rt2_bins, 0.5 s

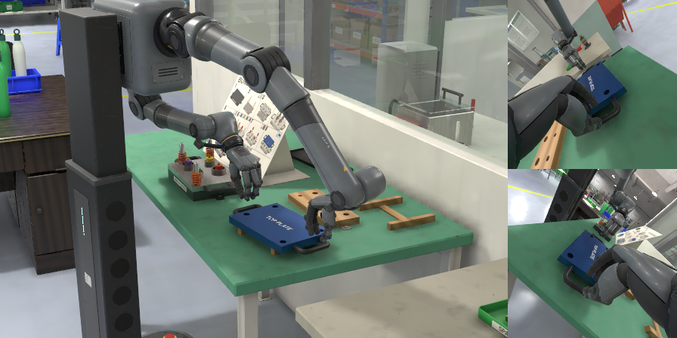R 207 -588 68, 0 20 -98, 0 98 20, 21, tips 17 28 124, 25 66 125, 6 66 125, -13 40 67. L 207 -267 70, 0 -21 -98, -1 98 -21, 20, tips 17 -29 123, 25 -65 125, 6 -66 124, -13 -40 67. Base. Camera -883 -1887 828, 54 78 -33, 82 -57 -1

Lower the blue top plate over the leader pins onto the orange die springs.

0 125 128 122 131 128 130 199 128 128 128 128 128 128 128 128 128 128 128 128 125 129 121 128 128 126 201 128 128 128 128 128 128 128 128 128 128 128 128 128 128 128
